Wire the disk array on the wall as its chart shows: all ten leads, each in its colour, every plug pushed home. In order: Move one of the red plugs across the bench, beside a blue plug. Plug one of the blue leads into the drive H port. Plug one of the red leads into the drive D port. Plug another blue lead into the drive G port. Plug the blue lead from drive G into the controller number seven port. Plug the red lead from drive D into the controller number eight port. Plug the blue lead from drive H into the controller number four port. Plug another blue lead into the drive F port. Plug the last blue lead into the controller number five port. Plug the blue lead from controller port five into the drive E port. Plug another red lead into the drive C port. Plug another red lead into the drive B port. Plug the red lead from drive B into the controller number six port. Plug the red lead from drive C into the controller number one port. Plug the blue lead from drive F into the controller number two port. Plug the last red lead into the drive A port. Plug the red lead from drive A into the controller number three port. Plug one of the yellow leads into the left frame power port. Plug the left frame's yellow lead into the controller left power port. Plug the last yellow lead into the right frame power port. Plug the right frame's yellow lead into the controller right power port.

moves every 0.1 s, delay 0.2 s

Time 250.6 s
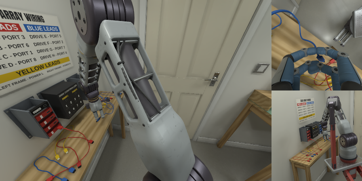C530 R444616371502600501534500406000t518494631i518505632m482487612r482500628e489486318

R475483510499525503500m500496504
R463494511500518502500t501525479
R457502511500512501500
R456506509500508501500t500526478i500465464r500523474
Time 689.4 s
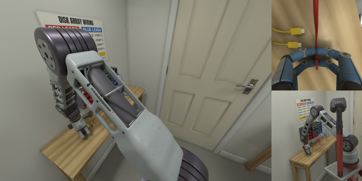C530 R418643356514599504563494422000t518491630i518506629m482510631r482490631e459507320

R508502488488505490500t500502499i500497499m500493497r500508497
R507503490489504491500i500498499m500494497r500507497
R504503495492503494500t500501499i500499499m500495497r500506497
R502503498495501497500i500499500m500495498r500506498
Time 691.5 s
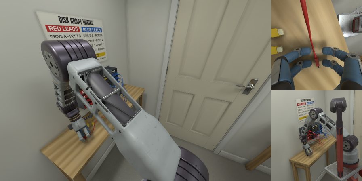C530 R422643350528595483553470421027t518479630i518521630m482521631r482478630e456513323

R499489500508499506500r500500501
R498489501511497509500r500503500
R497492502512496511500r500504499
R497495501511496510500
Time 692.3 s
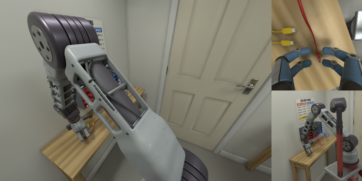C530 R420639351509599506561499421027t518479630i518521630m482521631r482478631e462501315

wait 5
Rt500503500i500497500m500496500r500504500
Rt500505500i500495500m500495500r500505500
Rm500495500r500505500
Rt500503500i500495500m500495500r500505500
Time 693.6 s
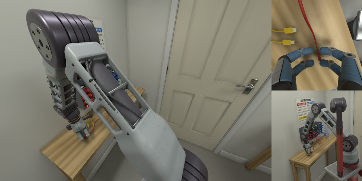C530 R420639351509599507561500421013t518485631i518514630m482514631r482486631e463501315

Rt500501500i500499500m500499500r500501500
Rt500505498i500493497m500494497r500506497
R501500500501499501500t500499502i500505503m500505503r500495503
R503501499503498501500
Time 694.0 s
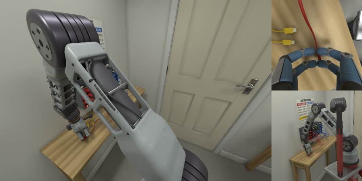C530 R420639351509599507561500421004t518489629i518509628m482508628r482492628e463501315

R507502497505496502500
R510503495508494503500t500499501
R510503495508494504500
R508504495507496503500
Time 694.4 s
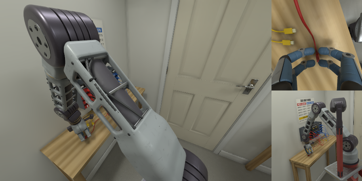C530 R423639350505599514565507424009t518488630i518513630m482512631r482488630e464499313

R505505497504498502500
R502505498502499501500
R500505501
R499503501
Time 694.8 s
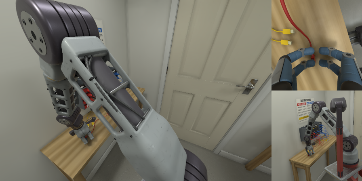C530 R425641349501598521568514428010t518487631i518513630m482512631r482488630e464498311

R498502502499500500500
R498501502499501501500r500498502
R498501502r500497503
R497501502
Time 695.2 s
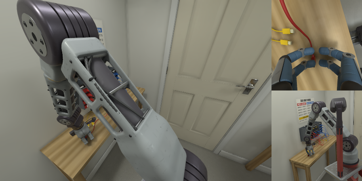C530 R424642349501598520568514428010t518487631i518513630m482512631r482490629e464498312

R497501503499501500500r500496503
R497501503r500495504
hold
R498502502500500501500r500495504
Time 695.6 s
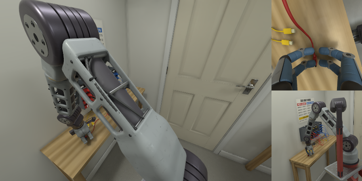C530 R423642350500598519567514427010t518487631i518513630m482512631r482489629e464499312

R498502502
R498503502499501500500
R498504502
R498504503499501500500
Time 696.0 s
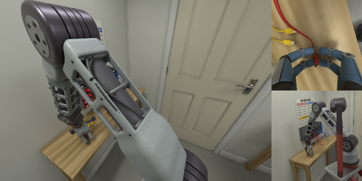C530 R422642351499598519566515426010t518487631i518513630m482512631r482484632e464499313

R497502502r500503498
R498502502499501501500
R498503502r500503498
R498503503499501501500
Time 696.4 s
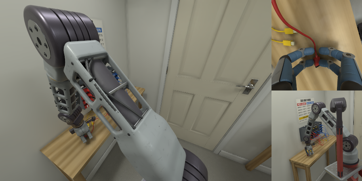C530 R421643352499598517565514425010t518487631i518513630m482513630r482485632e463500314

R498504502499501501500r500502499
R498504502
R498504501500501501500r500503498
Rm500501503
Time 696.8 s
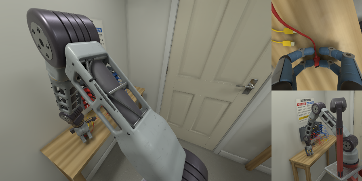C530 R420644352498599516564514425010t518487631i518513630m482513628r482485632e463501315

Rm500501504
hold
Rm500501505r500504497
hold
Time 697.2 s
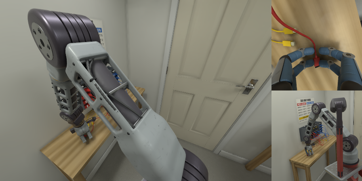C530 R420644352497599516564514424010t518487631i518513630m482513628r482485632e463501315

R499503501m500501506r500505497
Rm500501506
hold
hold
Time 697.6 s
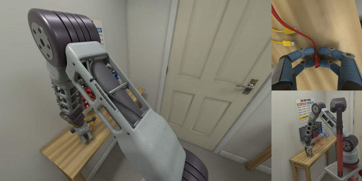C530 R420643352497599515564514424010t518487631i518513630m482514630r482487630e463501315

hold
Rr500502500
Rm500498499r500500501
Rm500499498r500498502
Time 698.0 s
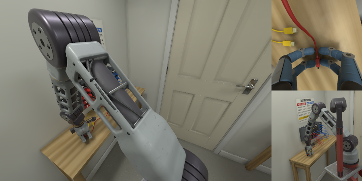C530 R420644353497599516564514424010t518487631i518513630m482514634r482490629e463501315

hold
Rm500499498r500498501
hold
hold
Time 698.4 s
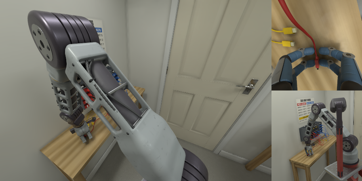C530 R420644353497599516563514424010t518487631i518513630m482513632r482488630e462501315

hold
hold
R500498500t500496500i500503500m500504500r500497500
R500495500t500494500i500506500m500506500r500494500
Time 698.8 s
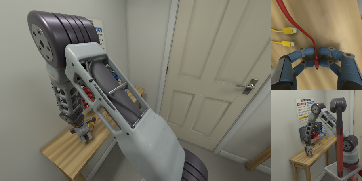C530 R420644353497599516563514424010t518487631i518513630m482513631r482487631e462501315

R500491499498500498500r500495500
R500488498497500496500
R500488497498500495500
R501491495499500495500
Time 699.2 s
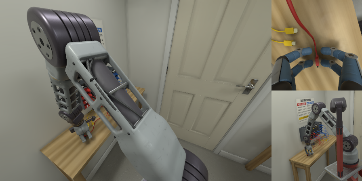C530 R420641352500599514564511424021t518482631i518518630m482518631r482482631e464500315

hold
hold
R500500500500500499500
hold
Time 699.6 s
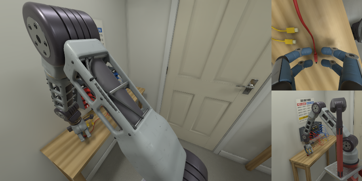C530 R421639351504599513564507424021t518481631i518519630m482519631r482482631e464499313

hold
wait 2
Rt500505500i500497500m500496499r500504500
Rt500506500i500495500m500494499r500505500
Rm500495500r500505500
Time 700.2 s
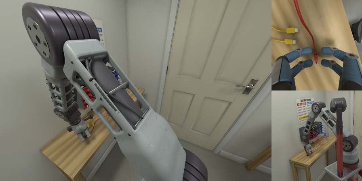C530 R421639351505599513564507424020t518482631i518518630m482518631r482482631e463499313

Rt500501499i500497499m500497499r500503499
Rt500507496i500489494m500489494r500511494
Rt500498500i500499500m500499500r500501500
R501501499502500501500t500504498i500492497m500492497r500508497
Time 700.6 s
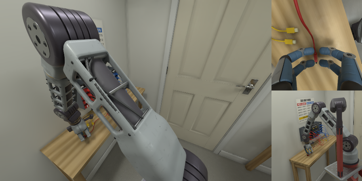C530 R421639351505599513564507424003t518490628i518509628m482509628r482491628e463499313

R503502498505500502500t500497502i500504503m500505503r500495503
R506504497508500504500
R507505497509500505500
R506506497507500504500
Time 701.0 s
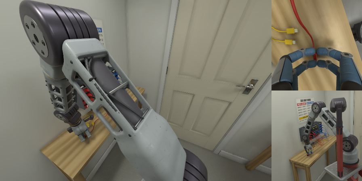C530 R422640351502598519564513424007t518488630i518511629m482510630r482489630e464498312

R503506498504500502500
R500505499501500501500
R499503500
R498502502499500500500
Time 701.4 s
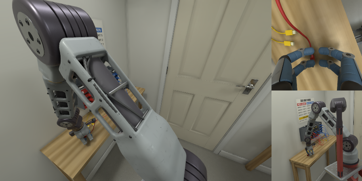C530 R423642350498597526563521425010t518487630i518513630m482513630r482488629e463498310

R498502503
R497501503499501500500r500498502
R497501502499501500500r500496503
R497501503498501500500r500496504
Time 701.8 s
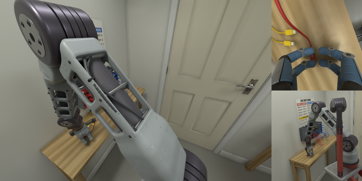C530 R422642351498597525563521425010t518487630i518513630m482513630r482490628e463498311

R498501503r500496504
R498501503499501499500r500495504
R498501502499501499500
Rr500495504
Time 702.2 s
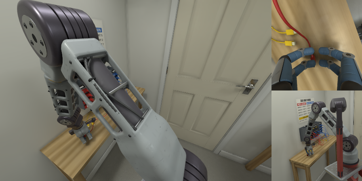C530 R421642351498597523562519424010t518487630i518513630m482513630r482489629e463499312

Rr500494504
hold
hold
Rr500493505
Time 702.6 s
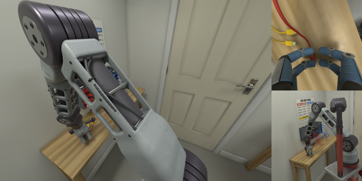C530 R421642352498597522562519424010t518487630i518513630m482513630r482488630e463499312

hold
hold
R500501501r500493505
R500499501
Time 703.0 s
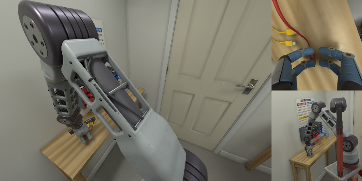C530 R421642352498597522562519424010t518487630i518513630m482513630r482488630e463499312

R500499500r500493505
R500499500500499499500
R499501500r500496502
R498503501501499499500r500498501
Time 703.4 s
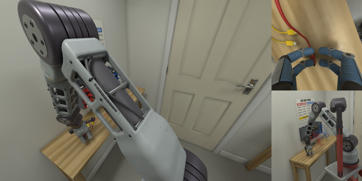C530 R421641351498597522562519424010t518487630i518513630m482513630r482484633e464498312

R499505501
R499505501r500499501
R499505501r500499501
R499504501499500499500r500500501
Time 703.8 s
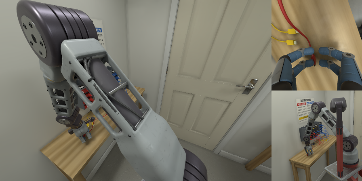C530 R420641352498597523563519425010t518487630i518513630m482513630r482484631e463499312

R499504502r500500502
R498503502
R498502502499500500500r500499503
R498502502
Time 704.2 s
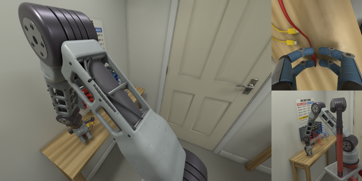C530 R420642352498597522563518424010t518487630i518513630m482513630r482487629e463500312

R498502502499501499500r500498504
Rr500497504
hold
R500502500500500500500r500495505
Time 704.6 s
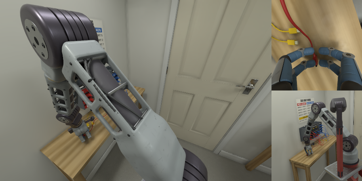C530 R419642353499598521562517424010t518487630i518513630m482513630r482489629e462500313

hold
Rr500494505
Rr500494505
hold
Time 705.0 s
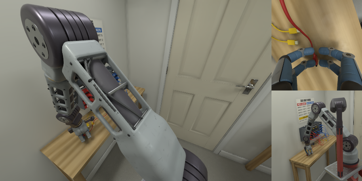C530 R419642353498598521562518424010t518487630i518513630m482513630r482489630e463500313

Rr500494505
Rr500494505
Rr500494505
hold
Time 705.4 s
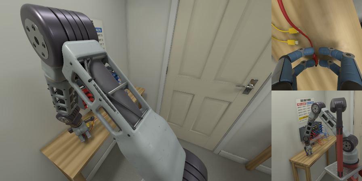C530 R419641353498598521562518424010t518487630i518513630m482513630r482487630e463500313

hold
hold
Rr500498503
Rr500501502
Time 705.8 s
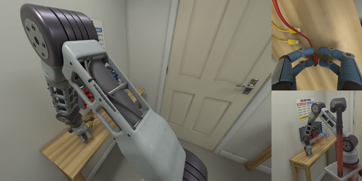C530 R419641353498598521562518424010t518487630i518513630m482513630r482482633e463500313

Rr500503501
Rr500505500
Rr500505498
R500499501501500500500r500503497
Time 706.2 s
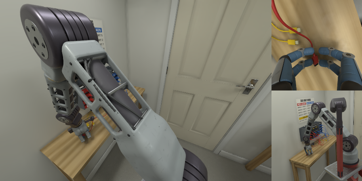C530 R419642353498598521562517424010t518487630i518513630m482513630r482483634e462500313

R500499502501500501500r500502497
R499498502502500502500
R499499503
R499499502501500501500
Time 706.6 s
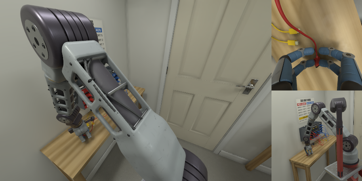C530 R419642354497597523562519424010t518487630i518513630m482513630r482487631e463500313

R499501503
R498500502
R497501502
R498500502
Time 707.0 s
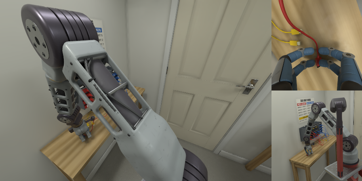C530 R418642355496597523562521424010t518487630i518513630m482513630r482487631e463500313

R498500502
R498499502
R497500502
R497500502
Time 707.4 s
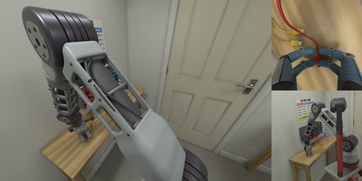C530 R418642355496597523562521424010t518487630i518513630m482513630r482487631e462500314

R498499502
R498499502
R498499502
R498500502
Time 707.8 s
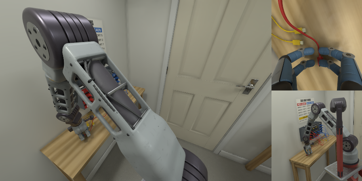C530 R417641356496597523562521424010t518487630i518513630m482513630r482487631e462501314

R498500502
R497500502
R497500502
hold
